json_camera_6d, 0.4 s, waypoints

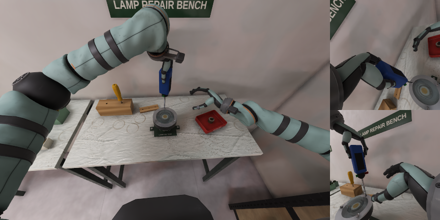R 126 -45 496, -90 21 39, -7 -93 36, 63, tips 13 2 105, 18 77 105, 3 77 105. L 4 -129 448, -5 67 74, -33 69 -65, 35, tips 13 -12 104, 17 -60 105, 4 -61 105. Base. Head -4 40. Camera 536, 1 -67 -74
{"right": {"position": [0.126, -0.045, 0.496], "rotation": [-0.438, -0.294, -0.850, -0.066, -0.932, 0.357], "gripper": 0.063, "thumb": [0.013, 0.002, 0.105], "index": [0.018, 0.077, 0.105], "middle": [0.003, 0.077, 0.105]}, "left": {"position": [0.004, -0.129, 0.448], "rotation": [0.943, 0.271, -0.191, -0.329, 0.686, -0.649], "gripper": 0.035, "thumb": [0.013, -0.012, 0.104], "index": [0.017, -0.060, 0.105], "middle": [0.004, -0.061, 0.105]}, "base": [0.000, 0.000, 0.000], "head": [-0.077, 0.700]}

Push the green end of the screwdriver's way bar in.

{"right": {"position": [0.126, -0.045, 0.496], "rotation": [-0.437, -0.295, -0.849, -0.065, -0.932, 0.358], "gripper": 0.063, "thumb": [0.013, 0.001, 0.105], "index": [0.018, 0.078, 0.105], "middle": [0.003, 0.077, 0.105]}, "left": {"position": [0.005, -0.125, 0.453], "rotation": [0.942, 0.274, -0.194, -0.333, 0.683, -0.650], "gripper": 0.017, "thumb": [0.016, -0.066, 0.076], "index": [0.017, -0.024, 0.088], "middle": [0.004, -0.043, 0.098]}, "base": [0.000, 0.000, 0.000], "head": [-0.075, 0.699]}
